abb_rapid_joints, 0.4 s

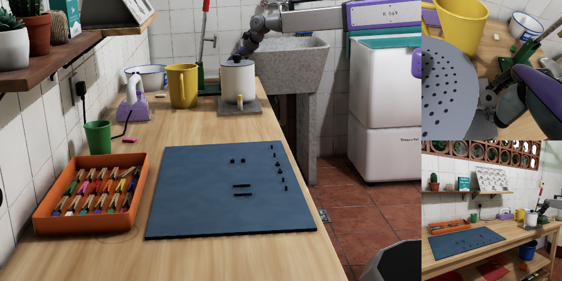R joints 65 85 212 14 -58 2, 433 -665 76, 17 27 -95, 41 -89 -18, 29, tips 8 25 121, 25 69 123, 6 69 121, -9 30 74, -17 31 65. Torso joints 687. Base. Camera 1528 1011 513, -47 -82 -32, -86 51 -6
MoveAbsJ [65.1,84.8,212.1,14.4,-58.1,1.6], vmax, fine, tool0;
g_MoveTo 28.8;
Set_thumb [8.4,25.3,120.5];
Set_index [24.6,69.0,122.9];
Set_middle [5.9,69.1,121.5];
Set_ring [-8.6,30.4,73.8];
Set_little [-17.2,31.2,64.8];
Set_torso [686.6];
Set_base [0.0,0.0,0.0];

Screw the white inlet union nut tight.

MoveAbsJ [66.1,84.8,228.4,20.8,-62.1,-13.9], vmax, fine, tool0;
g_MoveTo 32.0;
Set_thumb [13.2,23.1,121.4];
Set_index [24.2,69.6,123.0];
Set_middle [5.8,71.3,122.5];
Set_ring [-8.7,30.4,76.1];
Set_little [-18.3,31.2,67.5];
Set_base [0.1,0.0,0.0];
